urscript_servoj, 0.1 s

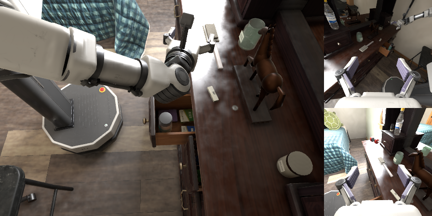R joints 142 47 92 53 -55 47, 620 -355 513, 50 83 -25, 86 -50 7, 96. L joints 165 38 100 37 -57 87, 552 281 660, 34 -86 -39, -89 -43 17, 96. Torso joints 730. Camera 442 -759 915, 10 44 -89, 98 -22 1
servoj([2.4787, 0.8164, 1.6124, 0.9167, -0.9663, 0.8234]) # right
rq_move(0) # right
servoj([2.8793, 0.6697, 1.7407, 0.6390, -0.9865, 1.5252]) # left
rq_move(0) # left
set_torso([0.730])

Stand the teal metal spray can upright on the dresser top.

servoj([2.4484, 0.7811, 1.6746, 0.8720, -0.7735, 0.6961]) # right
